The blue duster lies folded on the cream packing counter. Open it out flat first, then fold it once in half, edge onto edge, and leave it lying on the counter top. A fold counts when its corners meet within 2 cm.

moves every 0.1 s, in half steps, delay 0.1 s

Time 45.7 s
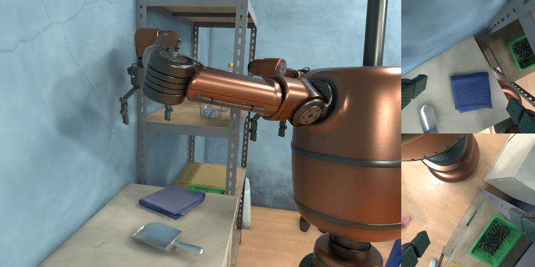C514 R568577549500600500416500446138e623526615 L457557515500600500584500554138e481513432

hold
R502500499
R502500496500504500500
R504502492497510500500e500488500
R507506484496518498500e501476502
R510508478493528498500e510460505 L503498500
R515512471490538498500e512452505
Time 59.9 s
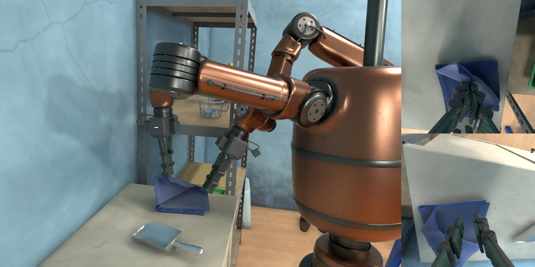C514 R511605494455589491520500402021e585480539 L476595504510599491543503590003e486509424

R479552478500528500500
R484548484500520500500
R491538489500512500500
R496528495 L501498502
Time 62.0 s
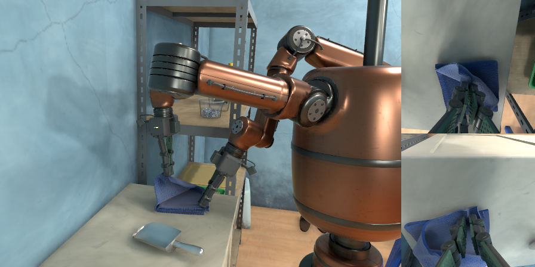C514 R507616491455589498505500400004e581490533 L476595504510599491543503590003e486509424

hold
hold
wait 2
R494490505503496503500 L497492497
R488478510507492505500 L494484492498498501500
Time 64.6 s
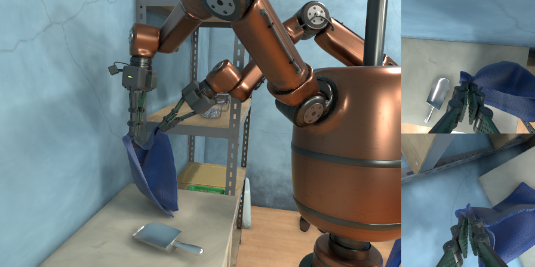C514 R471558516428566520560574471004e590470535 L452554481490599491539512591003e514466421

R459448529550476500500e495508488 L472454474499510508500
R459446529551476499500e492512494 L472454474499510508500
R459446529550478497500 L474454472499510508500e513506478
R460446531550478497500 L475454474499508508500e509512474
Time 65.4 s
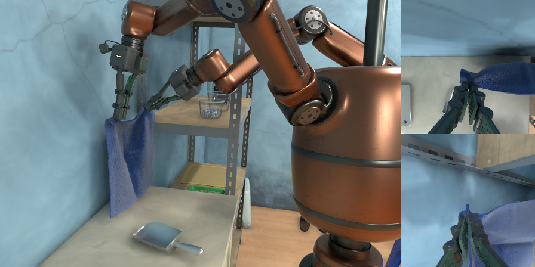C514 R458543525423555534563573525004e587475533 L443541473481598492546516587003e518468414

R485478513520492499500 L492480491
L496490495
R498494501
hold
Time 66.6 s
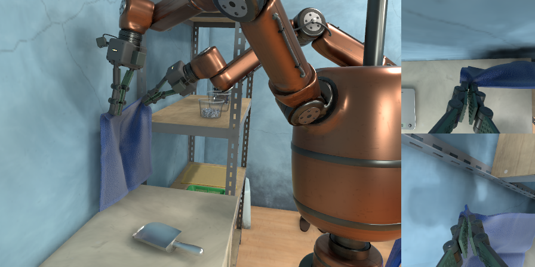C514 R456540526422552536563571533004e587475532 L442539472479598492547517587003e519468413

hold
hold
hold
hold
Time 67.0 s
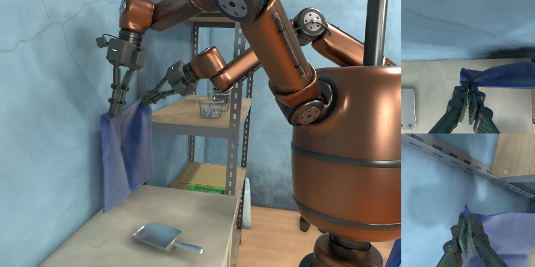C514 R456540527423552536563571533004e587475532 L442539472479598492547517587003e519468413

hold
hold
hold
hold
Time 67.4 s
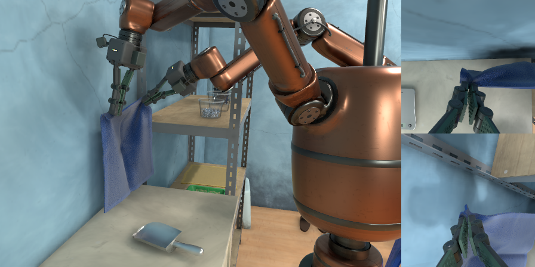C514 R456540527423552536563571533004e587475532 L442539472479598492547517587003e519468413

hold
hold
hold
hold
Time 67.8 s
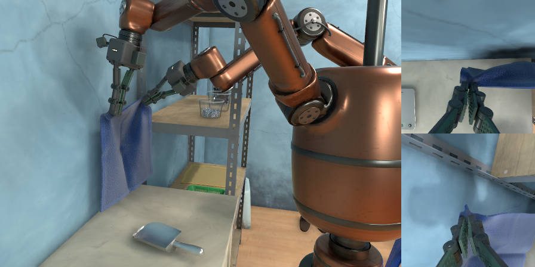C514 R456540527423552536563571533004e587475532 L442539472479598492547517587003e519468413

hold
hold
hold
hold
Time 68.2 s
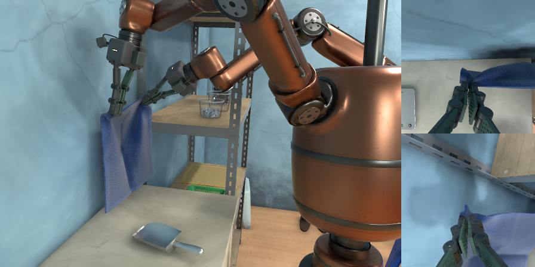C514 R456540527423552536563571533004e587475532 L442539472479598492547517587003e519468413

hold
hold
hold
hold
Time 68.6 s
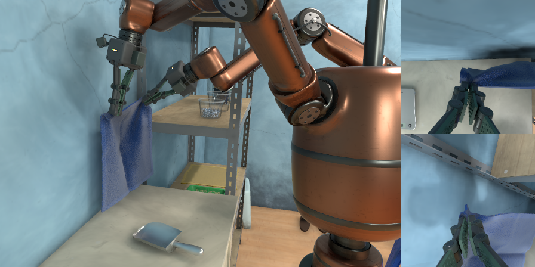C514 R456540526423552536563571533004e587475532 L442539472479598492547517587003e519468413

hold
hold
hold
hold
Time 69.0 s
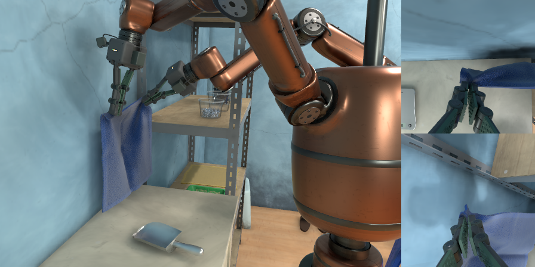C514 R456540526423552536563571533004e587475532 L442539472479598492547517587003e519468413

hold
hold
hold
hold
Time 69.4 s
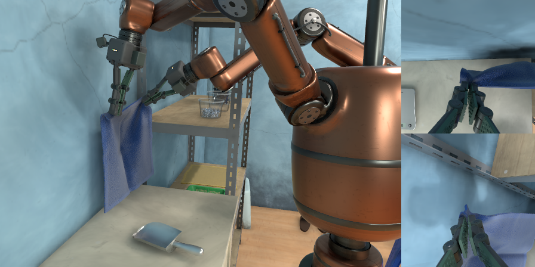C514 R456540527423552536563571533004e587475532 L442539472479598492547517587003e519468413

hold
hold
hold
hold
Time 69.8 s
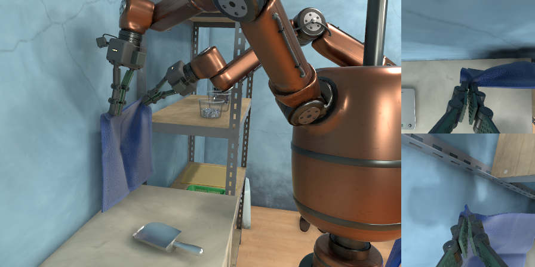C514 R456540527423552536563571533004e587475532 L442539472479598492547517587003e519468413

hold
hold
hold
hold
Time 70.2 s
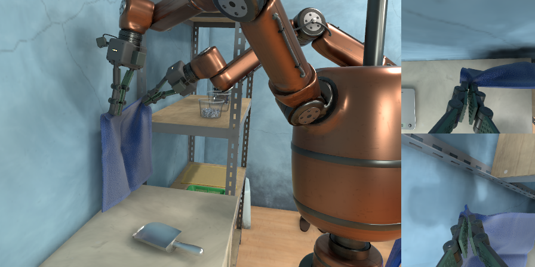C514 R456540527423552536563571533004e587475532 L442539472479598492547517587003e519468413

hold
hold
hold
hold
hold
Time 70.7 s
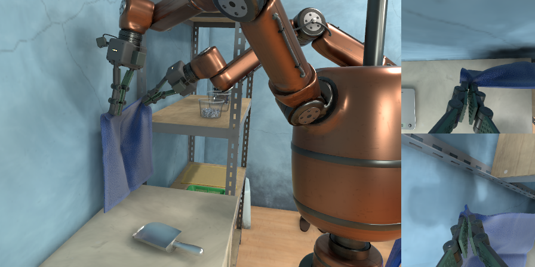C514 R456540527423552536563571533004e587475532 L442539472479598492547517587003e519468413

R512510498505496496500 L509510498499500496500
R522526495508492491500 L520526496497500490500
R539552491513488484500 L539554491496498480500
R555574488516482476500 L555578488492498472500
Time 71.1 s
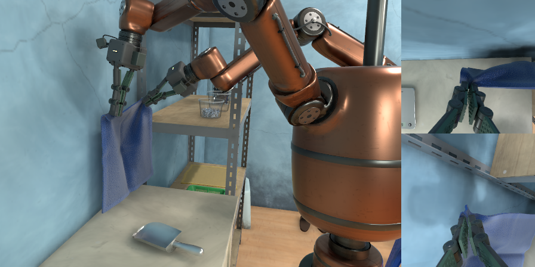C514 R458542526423553535564568536004e587475533 L443541471482598492547516587003e518468414

R568594485521478469500e507488499 L567596483492496465500
R577604482524474467500e504492502 L574606482491496461500
R581610481524472464500e499504517 L578612481489494459500
R583612480524472464500e495510522 L581614481489494459500
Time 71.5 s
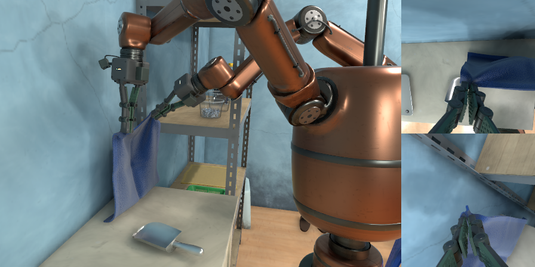C514 R467556524428561533568554550004e588473534 L453555469500599488548511587003e514471415

R583614480523470462500 L581614481489494459500
R583614480523470465500 L581614481489496459500
R584614479522468464500 L581614479491496458500
R584614479520468465500e492514491 L581614479489496459500
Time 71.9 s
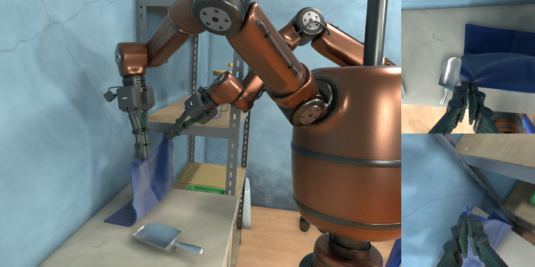C514 R480573521435569530567534566004e587475536 L465573466521596482547506588003e506477417

R585612480520466465500 L581614479489492459500
R588608481517466465500 L585610480488490463500
R594604478513468466500 L591606478487486469500
R600598479509468464500 L598598477488482476500
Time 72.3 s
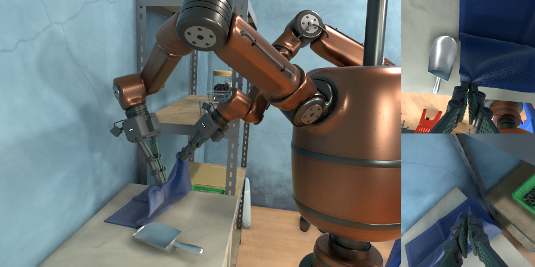C514 R492590518443578527558515580004e586478535 L477590463541588478545501590003e498486419

R607590478504470465500e498504501 L608590477489476483500
R611578477503468463500 L613580476487474488500
R613566476500470466500 L613568476485472492500
R607556478500470469500 L607558475485472492500
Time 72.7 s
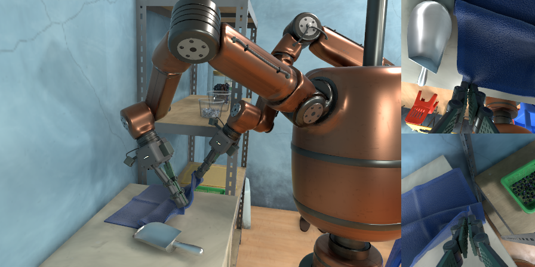C514 R508604514454586521546502589004e586478535 L493604460552582478534503594003e496489420

R597544481498474473500 L595546480486474493500
R585536483498476476500 L584536482488478495500
R567526486499482480500 L567524486490484495500
R548518488498488486500 L548516488493488498500
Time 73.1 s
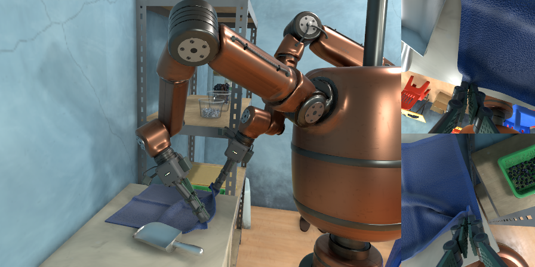C514 R523611511464592515533497594004e586477537 L508612456558579479522509597003e495490420

L529510494
R514504498499496496500 L513504497499496498500
R506502500500498497500
R503500500
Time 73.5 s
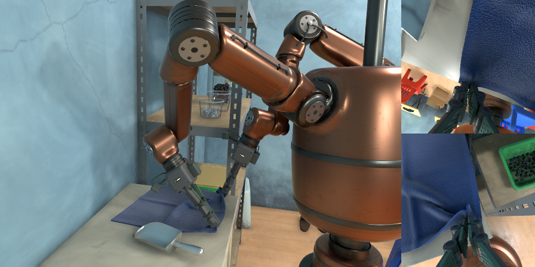C514 R527613510468594513528496596004e586477537 L512613455560578480518511598003e495490420

hold
hold
hold
R503500500500500500508
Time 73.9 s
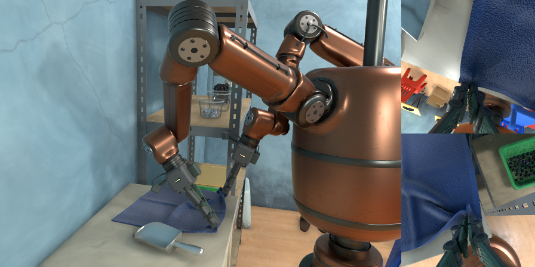C514 R527613510468594513528496596004e586477537 L512613455560577480518511598003e495490420

hold
hold
hold
R501498502500500500512
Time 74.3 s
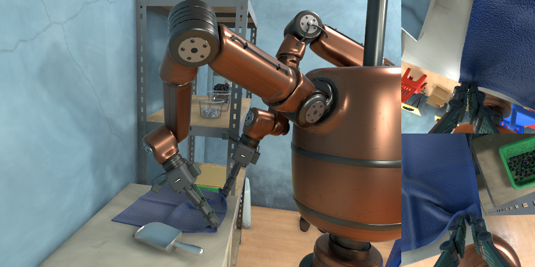C514 R528613510469594513528496596012e586477537 L512613455560577480518511598003e495490420

R503498500
R504498499500500500515 L503500500
R506498498
R507492499 L507502499
